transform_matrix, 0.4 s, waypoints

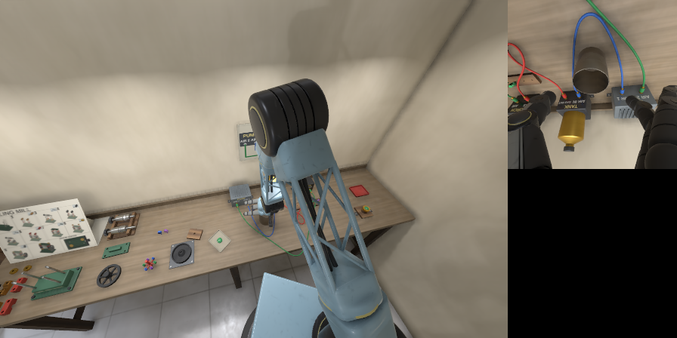R 550 295 965, 43 13 -89, -29 96 0, 128, tips 0 -78 177, 30 121 161, 0 73 178, -30 120 161. Base. Head 15 45. Camera 19 225 1815, 68 19 -71, 26 -96 0
matrix: -0.857 -0.287 0.427 0.550 -0.257 0.958 0.129 0.295 -0.446 0.001 -0.895 0.965; gripper: 0.128; thumb: 0.000 -0.078 0.177; index: 0.030 0.121 0.161; middle: 0.000 0.073 0.178; ring: -0.030 0.120 0.161
base: 0.000 0.000 0.000
head: 0.268 0.785

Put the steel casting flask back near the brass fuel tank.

matrix: -0.869 -0.289 0.401 0.528 -0.265 0.957 0.115 0.289 -0.417 -0.006 -0.909 1.018; gripper: 0.125; thumb: 0.000 -0.075 0.176; index: 0.030 0.123 0.158; ring: -0.030 0.126 0.157
